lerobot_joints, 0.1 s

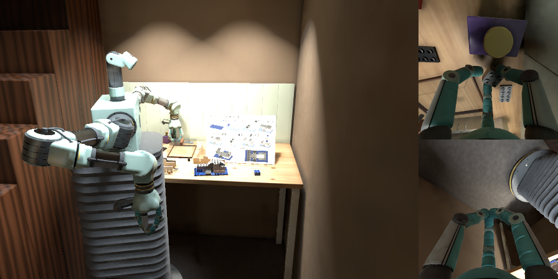R joints 66 124 -82 134 -114 86 84, 149 -517 170, 1 -1 -100, 14 99 -1, 0, tips 0 -7 146, 7 5 146, -6 5 147. L joints 68 88 -99 64 -97 74 44, 284 723 35, 0 0 -100, -4 100 0, 30, tips 0 24 146, 17 -9 145, -21 -14 146. Torso joints 408. Base. Camera 226 -1427 810, 13 93 -34, 99 -14 -1
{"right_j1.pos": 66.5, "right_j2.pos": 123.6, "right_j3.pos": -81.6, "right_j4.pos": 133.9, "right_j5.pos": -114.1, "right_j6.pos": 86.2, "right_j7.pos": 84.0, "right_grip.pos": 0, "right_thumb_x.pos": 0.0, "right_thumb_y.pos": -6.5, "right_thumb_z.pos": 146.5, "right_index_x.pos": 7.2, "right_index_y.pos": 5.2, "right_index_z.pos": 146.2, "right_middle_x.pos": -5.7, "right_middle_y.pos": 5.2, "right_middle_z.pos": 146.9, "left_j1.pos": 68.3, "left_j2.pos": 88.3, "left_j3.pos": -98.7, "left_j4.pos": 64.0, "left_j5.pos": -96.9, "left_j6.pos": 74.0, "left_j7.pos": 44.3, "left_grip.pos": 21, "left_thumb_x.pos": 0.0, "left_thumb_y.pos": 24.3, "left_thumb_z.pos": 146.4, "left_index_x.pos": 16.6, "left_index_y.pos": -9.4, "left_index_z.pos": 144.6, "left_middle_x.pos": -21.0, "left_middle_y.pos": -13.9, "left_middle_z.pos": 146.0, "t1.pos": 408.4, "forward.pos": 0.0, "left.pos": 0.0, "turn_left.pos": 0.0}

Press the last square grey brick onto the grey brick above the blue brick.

{"right_j1.pos": 66.5, "right_j2.pos": 123.6, "right_j3.pos": -81.6, "right_j4.pos": 133.9, "right_j5.pos": -114.1, "right_j6.pos": 86.2, "right_j7.pos": 84.0, "right_grip.pos": 0, "right_thumb_x.pos": 0.0, "right_thumb_y.pos": -2.5, "right_thumb_z.pos": 144.7, "right_index_x.pos": 2.3, "right_index_y.pos": 4.1, "right_index_z.pos": 144.1, "right_middle_x.pos": -1.6, "right_middle_y.pos": 1.9, "right_middle_z.pos": 143.8, "left_j1.pos": 69.4, "left_j2.pos": 89.1, "left_j3.pos": -97.6, "left_j4.pos": 65.0, "left_j5.pos": -99.0, "left_j6.pos": 76.3, "left_j7.pos": 44.1, "left_grip.pos": 11, "left_thumb_x.pos": 0.0, "left_thumb_y.pos": 20.8, "left_thumb_z.pos": 145.1, "left_index_x.pos": 16.9, "left_index_y.pos": -9.6, "left_index_z.pos": 144.6, "left_middle_x.pos": -17.5, "left_middle_y.pos": -8.4, "left_middle_z.pos": 144.0, "t1.pos": 408.4, "forward.pos": 0.1, "left.pos": -0.1, "turn_left.pos": 0.0}
